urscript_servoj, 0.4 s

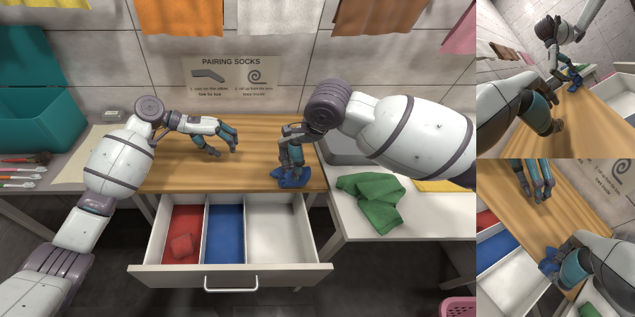R joints 85 50 -65 118 63 -88 43, 608 -165 901, -37 -13 -92, 87 29 -39, 9, tips 22 44 152, 30 74 154, 6 73 155. L joints 58 24 -22 91 94 -80 -61, 708 47 899, 0 -50 -87, 0 87 -50, 36, tips 21 -30 153, 30 -86 154, 6 -86 154. Torso joints 453. Base. Head 0 48. Camera 208 0 1409, 67 0 -74, 0 -100 0
servoj([1.4750, 0.8811, -1.1420, 2.0542, 1.0971, -1.5438, 0.7478]) # right
rq_move(236) # right
set_thumb([0.022, 0.044, 0.152]) # right
set_index([0.030, 0.074, 0.154]) # right
set_middle([0.006, 0.073, 0.155]) # right
servoj([1.0048, 0.4215, -0.3799, 1.5845, 1.6415, -1.3938, -1.0683]) # left
rq_move(178) # left
set_thumb([0.021, -0.030, 0.153]) # left
set_index([0.030, -0.086, 0.154]) # left
set_middle([0.006, -0.086, 0.154]) # left
set_torso([0.453])
set_base([0.000, 0.000, 0.0000])
set_head([-0.0003, 0.8366])

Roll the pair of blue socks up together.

servoj([1.5547, 0.7709, -1.1913, 1.8729, 1.2527, -1.6959, 0.6319]) # right
rq_move(238) # right
set_thumb([0.022, 0.045, 0.152]) # right
set_index([0.030, 0.073, 0.154]) # right
set_middle([0.006, 0.073, 0.154]) # right
servoj([1.0049, 0.4214, -0.3792, 1.5844, 1.6424, -1.3940, -1.0686]) # left
set_thumb([0.021, -0.029, 0.153]) # left
set_middle([0.006, -0.086, 0.155]) # left
set_base([0.000, 0.000, -0.0002])
set_head([-0.0003, 0.8347])
